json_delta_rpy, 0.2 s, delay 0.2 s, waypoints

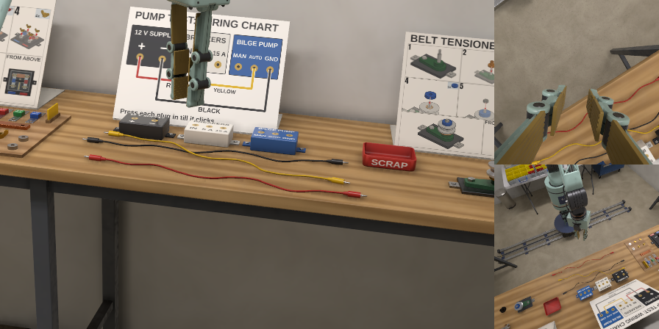R 842 -69 229, 4 1 -100, 66 75 3, 36. Camera -377 -323 586, 92 10 -37, 14 -99 7

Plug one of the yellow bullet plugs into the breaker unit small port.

{"arm": {"position": {"x": 73.5, "y": 57.4, "z": -21.3}, "rotation": {"roll": 0.9, "pitch": -1.5, "yaw": -8.9}}}
